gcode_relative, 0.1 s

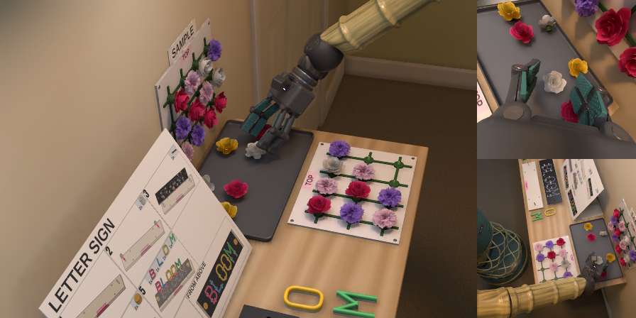R 891 -76 59, 28 65 -71, 91 -41 -1, 66. Base. Camera 110 869 963, 52 -58 -62, -77 -64 -5

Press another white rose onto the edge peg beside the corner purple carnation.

G91 G1 X1.6 Y4.1 Z-4.9
